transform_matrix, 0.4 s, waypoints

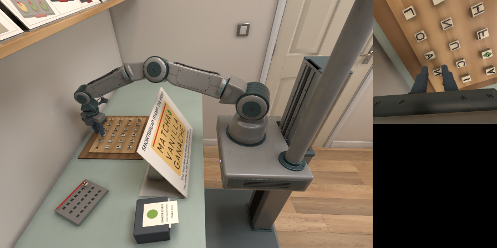R 764 -86 65, 3 -1 -100, -95 31 -4, 26. Base. Camera 265 620 710, 6 -77 -64, -100 -5 -3
matrix: -0.308 -0.951 0.034 0.764 -0.951 0.308 -0.011 -0.086 0.000 -0.035 -0.999 0.065; gripper: 0.026
base: 0.000 0.000 0.000

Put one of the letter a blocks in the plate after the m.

matrix: 0.021 -0.999 0.049 0.768 -1.000 -0.021 -0.003 -0.113 0.004 -0.049 -0.999 0.052
